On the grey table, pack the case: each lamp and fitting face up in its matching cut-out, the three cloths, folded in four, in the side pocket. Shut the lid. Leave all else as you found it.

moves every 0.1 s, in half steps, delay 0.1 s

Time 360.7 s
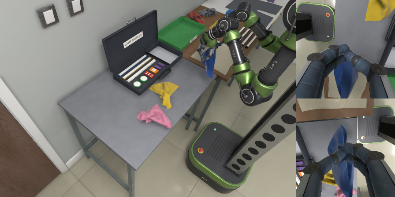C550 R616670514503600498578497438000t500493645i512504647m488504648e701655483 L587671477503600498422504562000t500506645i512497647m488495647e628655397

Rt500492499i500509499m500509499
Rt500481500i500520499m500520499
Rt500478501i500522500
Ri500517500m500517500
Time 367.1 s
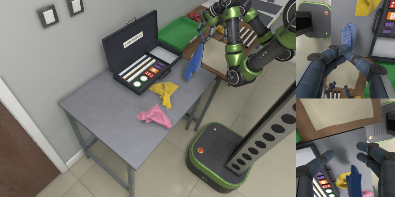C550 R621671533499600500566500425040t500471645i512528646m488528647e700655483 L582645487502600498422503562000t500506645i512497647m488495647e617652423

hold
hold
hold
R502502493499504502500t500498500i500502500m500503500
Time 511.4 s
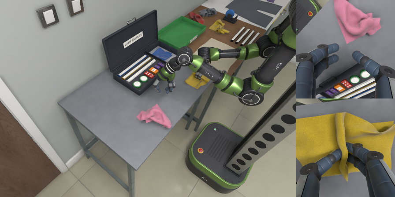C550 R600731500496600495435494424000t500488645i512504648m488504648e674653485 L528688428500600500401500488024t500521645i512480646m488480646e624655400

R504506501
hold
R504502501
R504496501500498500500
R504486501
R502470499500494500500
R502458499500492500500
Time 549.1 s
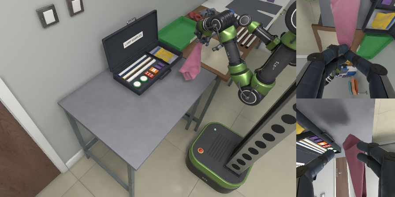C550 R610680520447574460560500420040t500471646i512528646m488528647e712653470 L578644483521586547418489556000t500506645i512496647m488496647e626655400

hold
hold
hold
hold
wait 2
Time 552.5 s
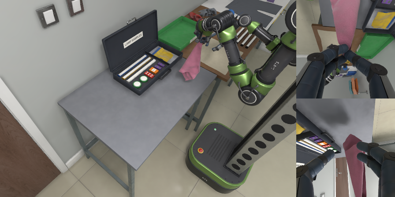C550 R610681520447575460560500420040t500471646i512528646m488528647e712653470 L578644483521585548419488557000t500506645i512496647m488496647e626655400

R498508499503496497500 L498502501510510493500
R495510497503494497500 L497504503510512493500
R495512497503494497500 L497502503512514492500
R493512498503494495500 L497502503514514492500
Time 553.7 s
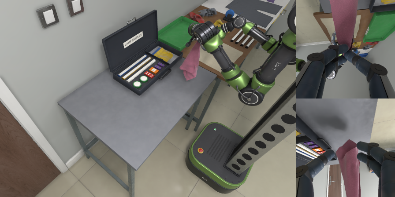C550 R607687520456580459568500427040t500471646i512528646m488528647e709654475 L576645486543569558431484571000t500506645i512496647m488496647e625655400

R499502498 L500500500
hold
hold
hold
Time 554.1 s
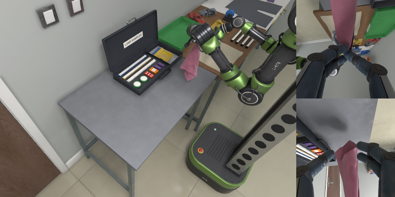C550 R606688520458581459569500428040t500471646i512528646m488528647e708654475 L576645486546567559432483572000t500506645i512496647m488496647e625655400

hold
L502500499500502500500
hold
hold
hold
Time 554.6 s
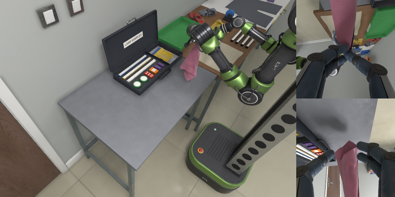C550 R606688520458581459569500428040t500471646i512528646m488528647e708654475 L576646486546567558433483572000t500506645i512496647m488496647e624655401

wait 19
R501498498500502500500 L503498497500498500500
R505498494500504500500 L504498499498496501500
R506498492501508502500 L504498499496492501500
R509496487501512502500 L504498501496490501500
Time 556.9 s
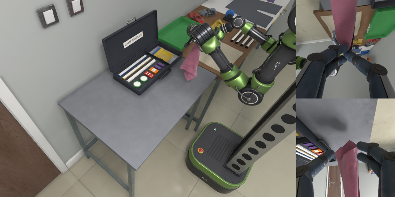C550 R607688519457581460567500426040t500471646i512528646m488528647e709654474 L576646486545568559431484571000t500506645i512496647m488496647e625655400

R512496484499516502500 L504498501494488502500
R515496481499520502500 L505498503492484500500
R517496478499524502500 L505498503490482501500
R517496474499526502500 L507498504490478501500
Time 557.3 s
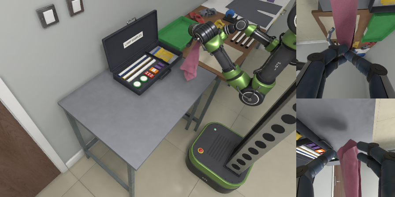C550 R609687517451580465559500419040t500471646i512528646m488528647e715653471 L577646487539570559426487565000t500506645i512496647m488496647e626655399

R519496474499528502500 L507498504490478503500
R521496473499528504500 L509498504488476503500
R521494471499528504500 L507496504488476503500
R521494471499528502500 L507496504488476501500
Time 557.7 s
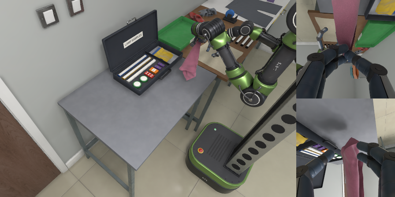C550 R612687512445579473544500410040t500471646i512528646m488528647e725650468 L577646488530575559417490555000t500506645i512496647m488497647e628655398

R519494472499528502500 L507498504488476501500
R517496472497528505500 L507498504488476501500
R514496471498526507500 L507498504490476503500
R514498469498524509500 L507498504490476503500
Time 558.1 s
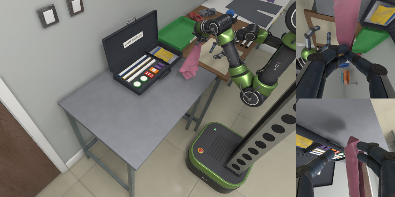C550 R614686508439577482529500404040t500471646i512528646m488528647e734647470 L578645489521579558410492543000t500506645i512496647m488497647e628655398

R509500468499524511500 L507498504492476502500
R507500467498524515500 L507498504492476502500
R503502466499522517500 L507498504494476502500
R500502465499520519500 L507500504494476502500
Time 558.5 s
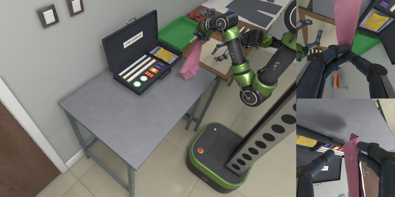C550 R615686502431572491515501401040t500471646i512528646m488528647e742644478 L579645490512582556405493530000t500506645i512496647m488497647e628655398

R498504465498518521500 L506498505495476504500
R498504463499518523500 L506498505495476504500
R498504463499518523500 L506498505495476504500
R497506461499518523500 L507500504495474504500
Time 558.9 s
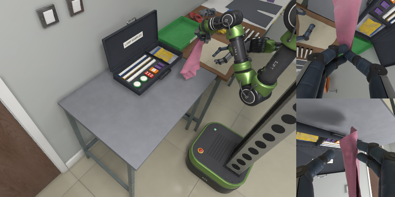C550 R615687497422563498504502400040t500471646i512528646m488528647e744643490 L580645491502584555402492516000t500506645i512496647m488497647e627655399

R495504462499518523500 L507500504497474503500
R493504462500516523500 L507500504496476501500
R494504466500516521500 L506500505496478501500
R495504468499514519500 L505498503496480501500
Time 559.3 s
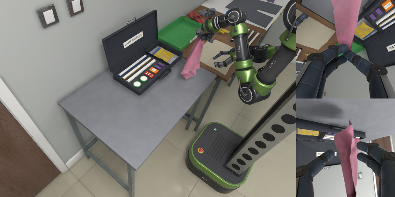C550 R614687491414551507493502400040t500471646i512528646m488528647e739644501 L581645492493585552400491502000t500506645i512496647m488497647e626655401

R496502472499512517500 L505498503497482503500
R498502478500510513500 L504498501499486502500
R499500482500508508500 L504500501498490501500
R500502487500506506500 L504500499498492501500
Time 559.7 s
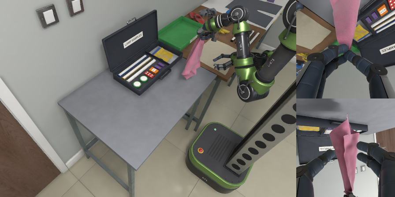C550 R613688487411544512486500401040t500471646i512528646m488528647e733646505 L581645492487586550401489493000t500506645i512496647m488497647e626655403

R502500491
R501500496
hold
hold
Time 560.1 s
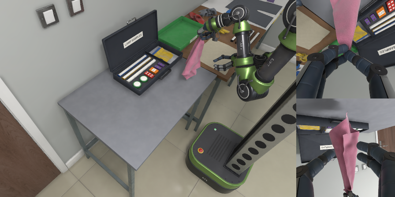C550 R613688486410542513485500401040t500471646i512528646m488528647e732646506 L581645492486586549401489491000t500506645i512496647m488497647e626655403

hold
hold
R499500496
hold
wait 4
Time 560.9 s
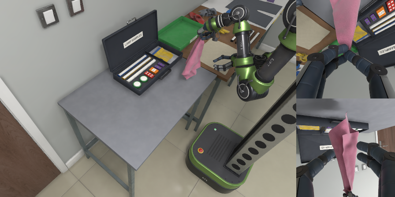C550 R613688486410542513485500401040t500471646i512528646m488528647e731646506 L581645492486586549401489491000t500506645i512496647m488497647e626655404

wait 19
R496500499t500503500i500497500m500497500
R488502501t500504499i500498500
R478506502t500503500i500497500m500497500
R468508503t500504499i500497500m500497500
R460510505t500500501i500500501m500499500
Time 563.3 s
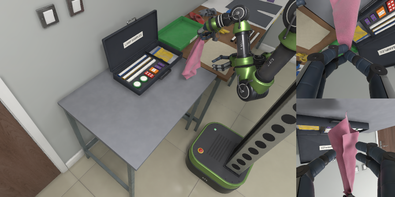C550 R609689487410542513485500401034t500474645i512525646m488525647e730647503 L581645492486586549401489491000t500506645i512496647m488497647e626655404

R454512507t500499500i500499500
R452512508i500501500
R454512507i500499500
R458512506
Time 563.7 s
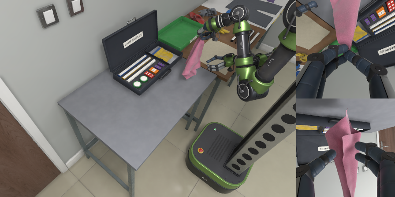C550 R601691488410542513485500401034t500474645i512525647m488525647e726650497 L581645492486586549401489491000t500506645i512496647m488497647e626655404

R464510504
R470510503
R473510502
R476510503i500501500
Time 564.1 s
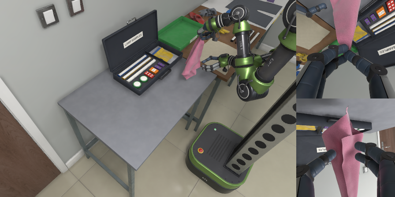C550 R595693489410542513485500401034t500474645i512524647m488525647e722652493 L581645492486586549401489491000t500506645i512496647m488497647e626655404

R478510502
R480510502
R482508501
R486506502
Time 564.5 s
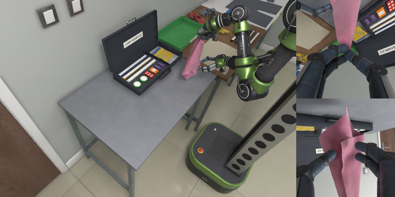C550 R591695490410542513485500401034t500473645i512525647m488525647e718653491 L581645492486586549401489491000t500506645i512496647m488497647e626655404

R490504501
hold
hold
R501500498
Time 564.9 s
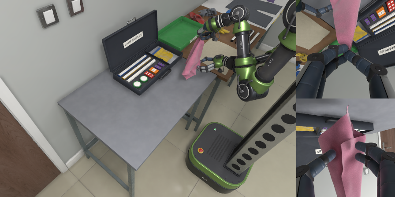C550 R590695490410542513485500401034t500474645i512525647m488525647e717653491 L581645492486586549401489491000t500506645i512496647m488497647e626655404

hold
hold
hold
hold
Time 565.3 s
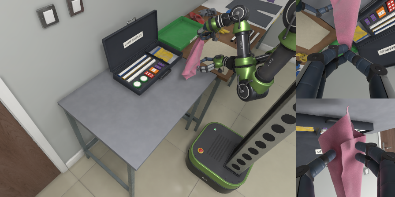C550 R590696490410543513485500401034t500473645i512525647m488525647e717653491 L581645492486586549401489491000t500506645i512496647m488497647e626655404

hold
hold
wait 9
R499500498t500504500i500495500m500496500
R498502499t500505500i500494500m500495500
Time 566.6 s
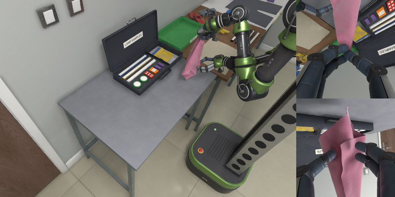C550 R590696490410543513485500401033t500474645i512525647m488524647e717653491 L581645492486586549401489491000t500506645i512496647m488497647e626655404

R496502499t500505500m500495500
R496502499t500505500i500494500m500495500
Rt500505500i500494500m500495500
R499500498t500505500i500494500m500495500
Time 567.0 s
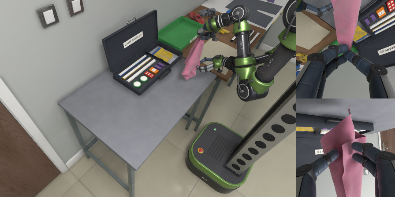C550 R589696490410542513485500401020t500481645i512517647m488518647e716653490 L581645492486586549401489491000t500506645i512496647m488497647e626655404

Rt500505500i500494500m500495500
Rt500505500i500494500m500495500
Rt500505500i500494500m500495500
Rt500505500i500494500m500495500
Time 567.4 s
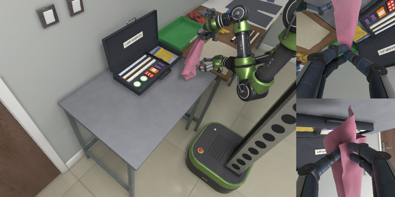C550 R588696490410543513485500401008t500487645i512511647m488512647e716653490 L581645492486586549401489491000t500506645i512496647m488497647e626655404

Rt500505500i500494500m500495500
Rt500505500i500494499m500495500
Rt500505500i500494499m500495500
Rt500505500i500494500m500495500
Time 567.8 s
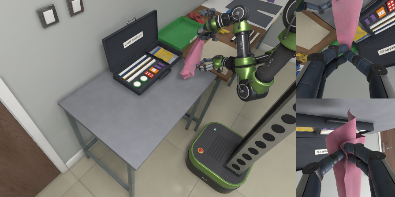C550 R588696490410543513485500401000t500492646i512505647m488507647e716653490 L581645492486586549401489491000t500506645i512496647m488497647e626655404

Rt500506500m500494500
Rt500505500i500495499m500494500
Rt500507497i500493497m500495498
Rt500512494i500489495m500491496
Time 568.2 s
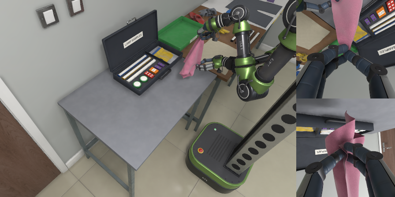C550 R588696490410543513485500401000t500492648i512505649m488504648e716653490 L581645492486586549401489491000t500506645i512496647m488497647e626655404

Rt500516492i500486493m500489494
hold
hold
hold
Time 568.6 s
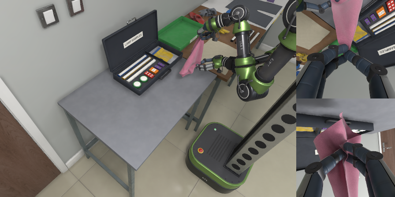C550 R588696490410543513485500401000t500493647i512504648m488503647e716653490 L581645492486586549401489491000t500506645i512496647m488497647e626655404

hold
hold
hold
hold
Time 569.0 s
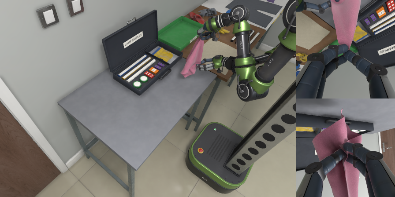C550 R588696490410543513485500401000t500493647i512504648m488503647e716653490 L581645492486586549401489491000t500506645i512496647m488497647e626655404

hold
hold
hold
hold
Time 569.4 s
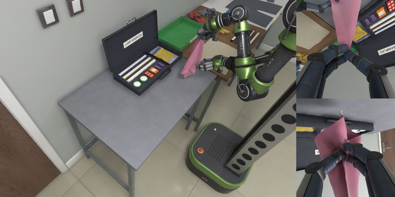C550 R588696490410543513485500401000t500493647i512504648m488503647e716653490 L581645492486586549401489491000t500506645i512496647m488497647e626655404

hold
hold
hold
hold
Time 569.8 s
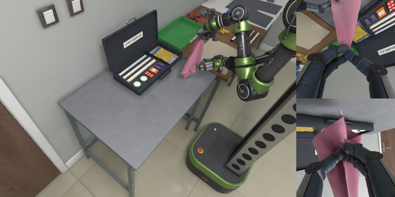C550 R588696490410543513485500401000t500493647i512504648m488503647e716653490 L581645492486586549401489491000t500506645i512496647m488497647e626655404

hold
hold
hold
hold
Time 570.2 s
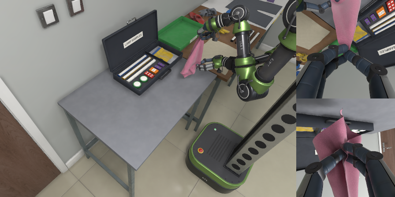C550 R588696490410543513485500401000t500493647i512504648m488503647e716653490 L581645492486586549401489491000t500506645i512496647m488497647e626655404

hold
hold
hold
R504496501501496498500 L501500496502498499500
